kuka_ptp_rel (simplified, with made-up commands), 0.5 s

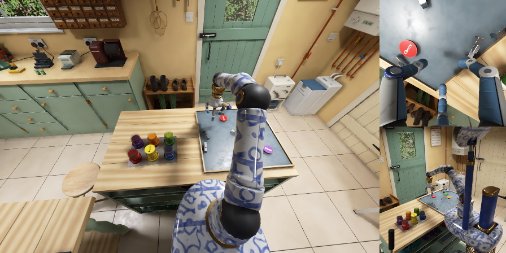R joints 17 48 20 71 -17 64 -98, 628 -59 121, 0 0 -100, -21 98 0, 68, tips 0 -42 147, 37 21 147, -36 21 147. Torso joints 582. Base. Head -4 50. Camera 17 145 742, 64 -5 -77, -8 -100 0

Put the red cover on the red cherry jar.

PTP_REL {A1 2.43, A2 15.87, A3 -2.12, A4 -25.87, A5 -0.49, A6 8.75, A7 -6.80}
GRIP(68.7)
